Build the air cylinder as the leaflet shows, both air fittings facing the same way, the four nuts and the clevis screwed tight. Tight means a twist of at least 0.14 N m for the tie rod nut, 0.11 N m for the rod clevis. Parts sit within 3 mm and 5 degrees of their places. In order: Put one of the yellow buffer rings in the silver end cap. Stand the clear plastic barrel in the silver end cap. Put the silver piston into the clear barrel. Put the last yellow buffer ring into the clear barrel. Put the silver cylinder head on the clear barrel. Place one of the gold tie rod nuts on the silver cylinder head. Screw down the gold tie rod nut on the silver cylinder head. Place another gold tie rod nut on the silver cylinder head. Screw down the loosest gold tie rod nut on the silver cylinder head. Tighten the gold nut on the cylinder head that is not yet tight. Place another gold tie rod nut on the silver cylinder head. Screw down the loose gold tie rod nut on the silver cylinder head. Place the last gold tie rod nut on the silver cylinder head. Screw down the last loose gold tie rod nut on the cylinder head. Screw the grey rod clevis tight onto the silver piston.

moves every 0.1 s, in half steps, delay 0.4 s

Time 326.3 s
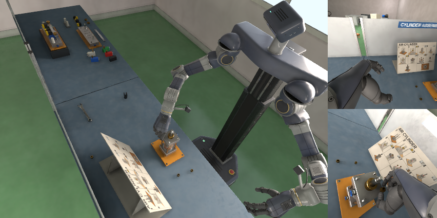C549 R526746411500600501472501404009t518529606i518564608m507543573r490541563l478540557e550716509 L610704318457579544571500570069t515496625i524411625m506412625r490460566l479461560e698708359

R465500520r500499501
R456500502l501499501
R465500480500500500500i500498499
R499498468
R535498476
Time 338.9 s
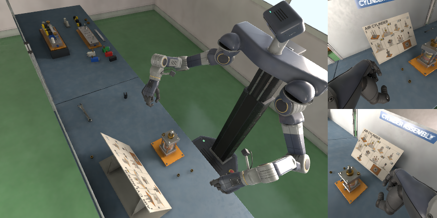C549 R511720447525594479437500422009t518530606i518564608m507543574r490540566l479539560e554713530 L588741351484592537591499542017t516476606i517431608m506457574r490460566l479461560e689723368

R464460595481534487500e523498529 L459570566486520497500t500498500i500501500m500499500r500499500l500501500
R466462591480532489500e519496525 L463570560488518497500t500496498i501505498m500500499r500500499l500500499
R479474557488522493500 L472568547490514500500t500501501i500497501m500500501r500500501l500500501
R495490520496508498500 L483564531494510500500
L491540516496504500500t500502501
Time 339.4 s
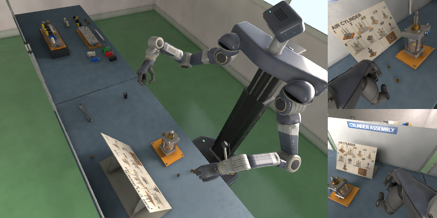C549 R500709473529584454415500447009t518530606i518564608m507543574r490540566l479539560e561713540 L577761369494596527597500524012t517473606i518435607m506457574r490460565l479461559e682728373

L498514504
hold
R504498500500500500500 Ll500500499
hold
hold
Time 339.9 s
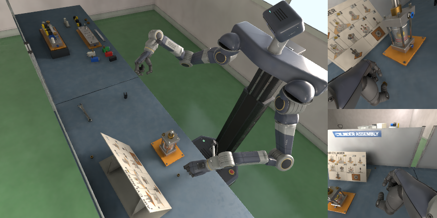C549 R496704483525579444409500458009t518530606i518564608m507543574r490540566l479539560e564713543 L571776378498598521599499514013t517473606i518433608m506457575r490460566l479461560e676732376

hold
hold
hold
R504498498 L504500498
R504498496
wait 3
L504514498
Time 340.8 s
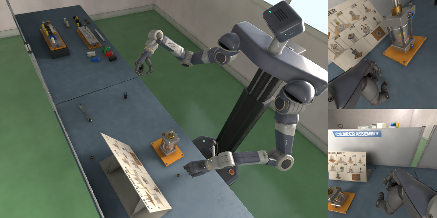C549 R496704483526579444409500458009t518530606i518564608m507543574r490540566l479539560e564713543 L571776378497598520599500515013t517473606i518433608m506457575r490460566l478461559e676732376

L504530496500502502500
L504532498
L502524500
L502512500
hold
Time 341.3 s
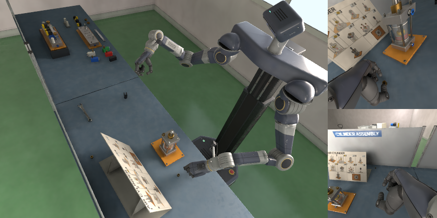C549 R496704482526579444409500458009t518530606i518564608m507543574r490540566l479539560e564713543 L571778378497598520599500514013t517473606i518433608m506457575r490460566l478461559e676732377

L504500500
hold
Lt500496500i500504500
L502500500t500495500i500505500
Li500505500
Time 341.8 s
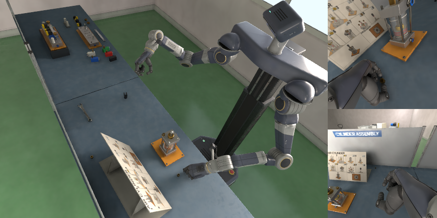C549 R496704482526579444409500458009t518530606i518564608m507543574r490540566l479539560e564713543 L571783378497598520599500514013t517473606i518433608m506457575r490460566l478461559e676733378

L502502500i500505500
L502502500i500505500
Lt500499500i500505500
L502500500t501498500i501505500
Lt500499500i500501499
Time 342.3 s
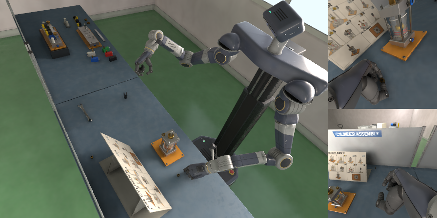C549 R496704482526579444409500458009t518530606i518564608m507543574r490540566l479539560e564713543 L571783378497598520599500514006t517468606i518438608m506457575r490460566l478461559e676733379

Lt500499499i500502498m500500499r500500499
L502494500t501496498i501504497m500500497r500500497l501500498
L500470502500498500500t501495497i501506497
L496442508500492500500m500500497r500500497l501499497
L481428527500474500500t500494497i501507497m500500497r500500497
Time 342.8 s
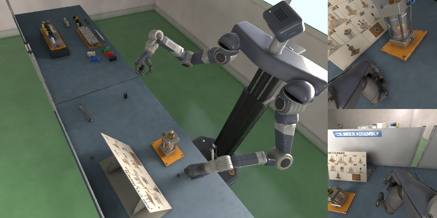C549 R496704482526579444409500458009t518530606i518564608m507543574r490540566l479539560e564713543 L571783378497598521599500514003t517467607i518442608m506457575r490460566l478461559e676733379

L466426547500454500500m500500497r500500497l500500498e461516522
L460426556500444500500m500500497r500500497l500500498
L458428556500442500500m500500497r500500497l500500498
L456430556500442500500
L456428556500442500500m500500497r500499497l500499498
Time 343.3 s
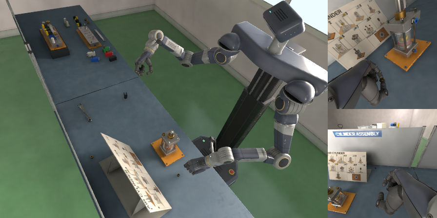C549 R496704482526579444409500458009t518530606i518564608m507543574r490540566l479539560e564713543 L568771382494598520596500528002t518466606i518442608m506456570r490460562l479460556e674734380

L456428556500440500500e367460484
L457432558500442502500m500500497l500499498e362450502
L462448554500450502500
L470468545500460500500m500499498r499499499l500499499
L485484525500476500500
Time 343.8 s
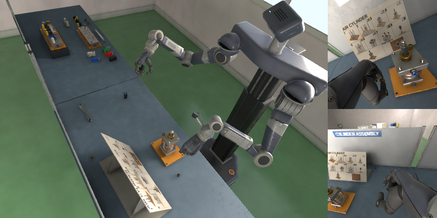C549 R496704482526579444409500458009t518530606i518564608m507543574r490540566l479539560e564713543 L555752397485598514568500574002t518466606i518442608m506456566r491460558l479459553e652734381

L498494508
L504500500502500500500m500499500r500498499
hold
hold
hold
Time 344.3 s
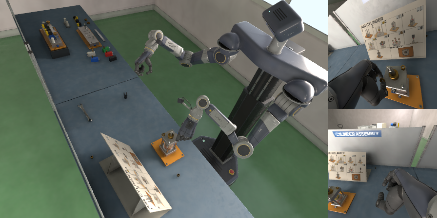C549 R496704483526579444409500458009t518530606i518564608m507543574r490540566l479539560e564713543 L546742407481598507537500593002t518466606i518442608m506456563r490458556l478458551e625724386

L502498500
hold
L502502498
L502510498
L502514498498500500500
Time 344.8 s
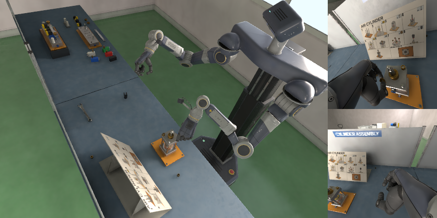C549 R496704482526579444409500458009t518530606i518564608m507543574r490540566l479539560e564713543 L547742407481598508537500593003t518466606i518442608m506455563r490457556l478458551e625724386

L504516500
L504512500500514500500
L502506498500536500500
L502500498500554500500e539508468
L500500500500560500500
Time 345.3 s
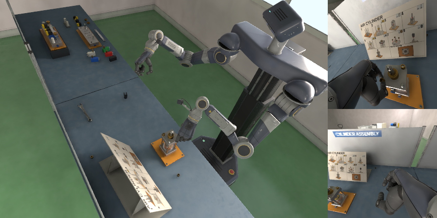C549 R496704482526579444409500458009t518530606i518564608m507543574r490540566l479539560e564713543 L546744407481598507537500593003t518466606i518442608m506455563r490457556l478458551e625724386

L500500500500562500500
L500500500502562500500e537500468
L500500500502548502500
L502500500500524502500
hold
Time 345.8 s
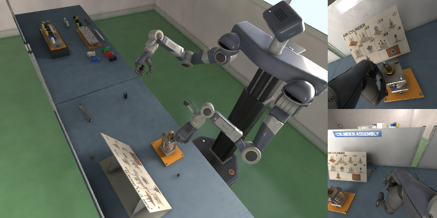C549 R496704482526579444409500458009t518530606i518564608m507543574r490540566l479539560e564713543 L546745407486598514571500570003t518466606i518442608m506455563r490457556l478458551e633726380

hold
hold
hold
Lt500498499i501504498
L502498500t500501500i500501500
Lt500502500i500498500
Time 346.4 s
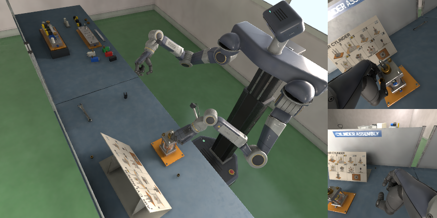C549 R496704482526579444409500458009t518530606i518564608m507543574r490540566l479539560e564713543 L546745407490598518588501547003t518466606i518442608m506455563r490457556l478458551e639726376

Lt500503500i500497500
Lt500504500i499496500
Lt500506501i499493500m500501503r500501502l500501501
Lt500503500m500501506r500504503l501502505
L504492498500498500500r500501505l500501503
L504468500498492498500m500500506r500501503l501502505
L504450500496484498500m500500505r500499505l500501504
L504460500494466496500m500501505
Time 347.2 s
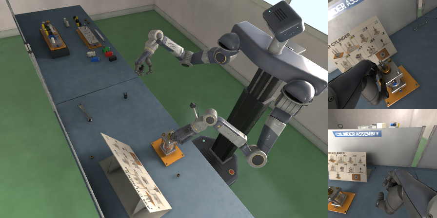C549 R496704482526579444409500458009t518530606i518564608m507543574r490540566l479539560e564713543 L546745407490598518588500547010t518471606i518437608m506455563r490457556l478458551e639726376

L504480502490450492500r500499503e439474517
L502492502490444490500r500500502l501500501e435472525
L502496500490442490500l501500501e438474533
L504500500490442490500
L504504502492446490500r500501501e445466532
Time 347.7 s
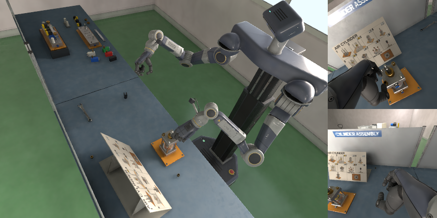C549 R496704482526579444409500458009t518530606i518564608m507543574r490540566l479539560e564713543 L547738407490598514580500559013t518472606i517433608m506456573r490459563l478461558e632723376

L504512502496456490500e444432490
L504520498498464490500e447414470
L504516494498474494500e465434480
L502506496e482466491
L502500500500498500500e494486496
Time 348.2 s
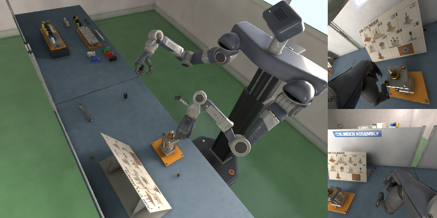C549 R496704482526579444409500458009t518530606i518564608m507543574r490540566l479539560e564713543 L547737407494600503543500590012t518472606i517433608m506457574r490459565l479461559e616715385

hold
hold
hold
L502510498i500501499
L504520498t500495498i501506497m500500499r500500499l500500499
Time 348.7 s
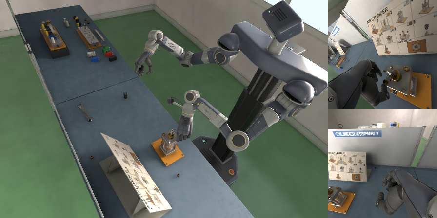C549 R496704482526579444409500458009t518530606i518564608m507543574r490540566l479539560e564713543 L547741407500600500520501598012t518472606i517433608m506457574r490460566l479461559e608702380

L504524498502500498500t499498500i500502499m500499500r500500501l500500501
L506520498t500493498i501507498m500500499r500500499l500500499
L516512497t500501501i500499501m500500501r500500501l500500501
L524502497t501496499i501505499m500500499r500500499l500500499
L522498507t500503502i499497502m500500501r500500501l500500501
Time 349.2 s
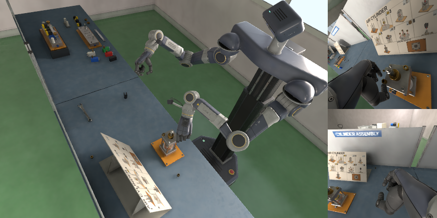C549 R496704482526579444409500458009t518530606i518564608m507543574r490540566l479539560e564713543 L547743407500600500521500598011t518472606i518435607m506457574r490460566l479461559e609703380

L509500518t500502501
L481500519
L458498510
L460498488i500501499e482478507
L483500469500500500500
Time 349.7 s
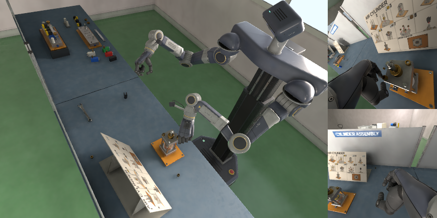C549 R496704482526579444409500458009t518530606i518564608m507543574r490540566l479539560e564713543 L551746407500600501521499598004t518467605i518439607m506457573r490460565l479461559e611706379

L521498467
L549498482
L546498508
L523498527t495497499
L485500531t498499499
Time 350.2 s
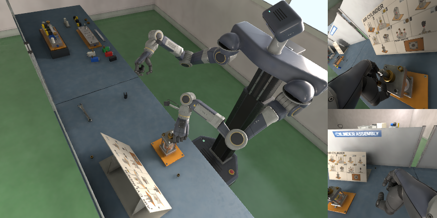C549 R496705482526579444409500458009t518530606i518564608m507543574r490540566l479539560e564713543 L543746406501600500520500598009t518470606i518436608m506457574r490460566l479461560e608702382

L457500516t499500500
L462498488t501500500
L485498469e503488484
L521498467e519502469
L549498482e527514471
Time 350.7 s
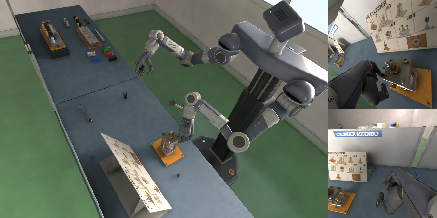C549 R497704482526579444409500458009t518530606i518564608m507543574r490540566l479539560e564713543 L549746409501600500520500598009t517470607i517435608m506457574r490460566l479461560e609705382

L546500508e514514493
L523500527t495497498e495506514
L485500531t498499499
L457498516t499500500
L462498488t501500501
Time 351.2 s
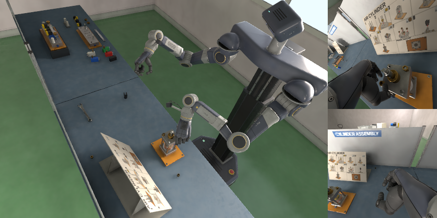C549 R496704482526579444409500459009t518530606i518564608m507543574r490540566l479539560e564713543 L548746405501600501521499598012t521473608i518436608m506457574r490460566l479461560e611704379

L487500469t501500500
L523498467
L549498482
L544500508
L523500527t496497499e493502512
